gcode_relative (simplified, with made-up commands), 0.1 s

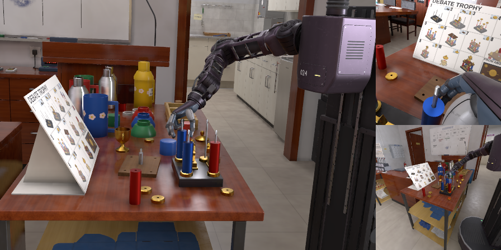R 445 -197 877, 14 49 -86, 96 -29 -1, 42, tips 14 13 105, 20 68 106, 5 66 106, -9 35 50, -18 34 45. Base. Camera 1051 1065 1245, -43 -87 -23, -90 43 5

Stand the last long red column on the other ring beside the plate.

G91 G1 X0.0 Y0.0 Z0.0 A0.0 B0.0 C0.0 S41.8
